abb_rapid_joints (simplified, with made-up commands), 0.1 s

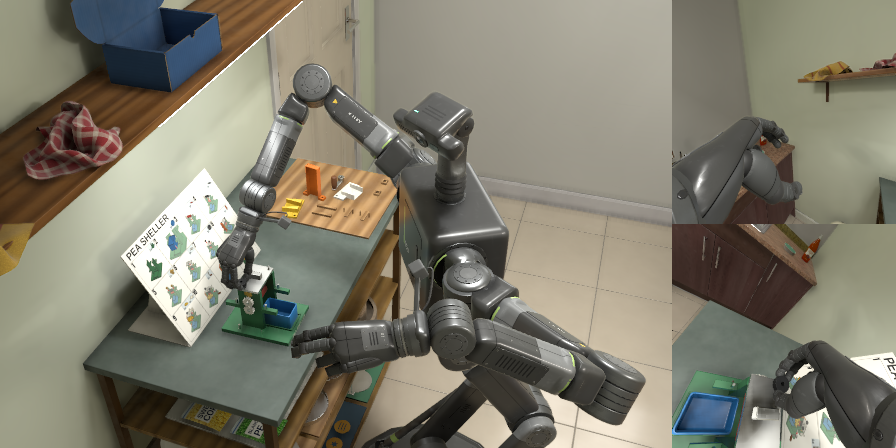R joints -48 146 22 111 111 -8 7, 460 -174 165, 0 -1 -100, 72 69 -1, 18, tips 14 31 124, 24 63 125, 6 65 124, -10 43 57, -22 42 52. L joints 84 118 -48 123 -70 41 -141, 333 421 508, 61 -45 -65, -80 -35 -50, 61, tips 15 -8 124, 24 -85 125, 6 -85 125, -10 -40 66, -21 -39 59. Torso joints 367. Base. Camera 406 1268 1382, -11 -80 -59, -99 16 -3
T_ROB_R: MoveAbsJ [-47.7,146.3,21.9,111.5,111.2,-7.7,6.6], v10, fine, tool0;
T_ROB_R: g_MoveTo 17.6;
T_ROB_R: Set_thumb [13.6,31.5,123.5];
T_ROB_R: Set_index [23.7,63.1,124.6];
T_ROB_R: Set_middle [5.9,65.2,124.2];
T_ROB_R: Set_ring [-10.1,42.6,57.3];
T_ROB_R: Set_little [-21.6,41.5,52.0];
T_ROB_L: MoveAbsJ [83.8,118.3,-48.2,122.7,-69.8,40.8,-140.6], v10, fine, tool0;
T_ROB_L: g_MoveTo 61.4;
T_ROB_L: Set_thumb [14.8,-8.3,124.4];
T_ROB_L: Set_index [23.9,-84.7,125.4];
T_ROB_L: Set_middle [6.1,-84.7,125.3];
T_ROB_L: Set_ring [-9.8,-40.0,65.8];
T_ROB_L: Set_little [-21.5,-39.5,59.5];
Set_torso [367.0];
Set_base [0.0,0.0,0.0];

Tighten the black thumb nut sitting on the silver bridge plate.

T_ROB_R: MoveAbsJ [-47.8,145.5,23.7,113.4,79.6,-11.0,42.7], v80, fine, tool0;
T_ROB_R: g_MoveTo 0.3;
T_ROB_R: Set_thumb [21.6,67.0,107.0];
T_ROB_R: Set_index [21.1,46.6,118.6];
T_ROB_R: Set_middle [4.9,47.6,116.8];
T_ROB_R: Set_ring [-10.3,42.8,57.3];
T_ROB_R: Set_little [-21.2,41.4,51.7];
T_ROB_L: MoveAbsJ [83.8,118.2,-48.2,122.6,-69.7,40.9,-140.7], v10, fine, tool0;
T_ROB_L: g_MoveTo 61.6;
T_ROB_L: Set_thumb [14.9,-8.1,124.3];
T_ROB_L: Set_index [23.8,-84.9,125.4];
T_ROB_L: Set_middle [6.0,-84.9,125.3];
T_ROB_L: Set_ring [-9.8,-40.0,65.9];
T_ROB_L: Set_little [-21.3,-39.5,59.5];
